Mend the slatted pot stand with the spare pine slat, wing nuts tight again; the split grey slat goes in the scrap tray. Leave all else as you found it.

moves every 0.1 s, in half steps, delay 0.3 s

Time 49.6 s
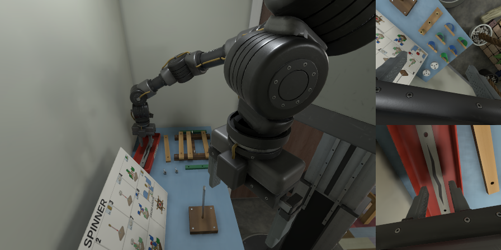C531 R443654455500600501600500494044e494550459 L517567297500600500555500416110e565458273

R574542569500478500500
R543552542
R514548515500496500500
R502530501
hold
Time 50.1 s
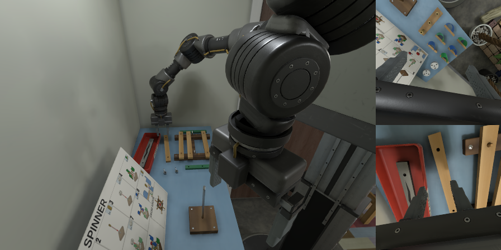C531 R464653473500600500599500513044e505537475 L517566297500600500554500416110e565458273

R500500500
hold
R501502498500500500491
R503516499
R502530501
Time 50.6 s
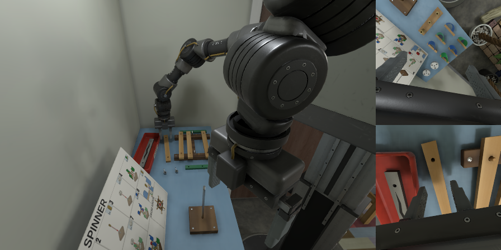C531 R466659475500600500599500514044e506541474 L517566297500600500555500416110e565458273

R502534501
R502528501
R503524499
R502520501
R500510500
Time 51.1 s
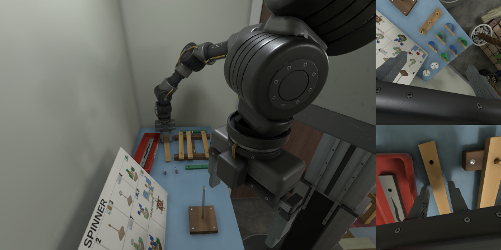C531 R466665475500600500599500514035e505546472 L517566297500600500554500416110e565458273

R498502499
hold
R501500498500500500465
hold
hold
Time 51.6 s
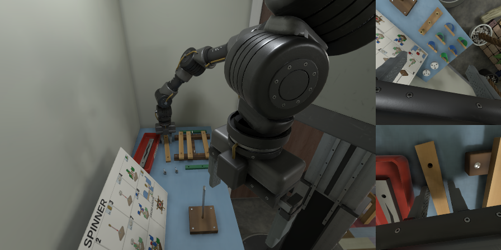C531 R466669475500600500599500514035e505550471 L517566297500600500555500416110e565458273

hold
hold
hold
R500484500
R500464500
R501444503
